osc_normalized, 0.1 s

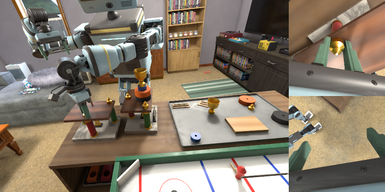R 362 -266 1140, 12 23 -97, 88 -47 0, 110. L 631 33 950, 0 0 -100, -54 -84 0, 26. Base. Camera 1020 423 1301, -82 -25 -52, -23 97 -10

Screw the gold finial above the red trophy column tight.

[0.000, 0.000, 0.000, 0.000, 0.000, 0.000, -1.00, 0.000, 0.000, 0.000, 0.000, 0.000, 0.000, 0.56, 0.000, 0.000, 0.000]
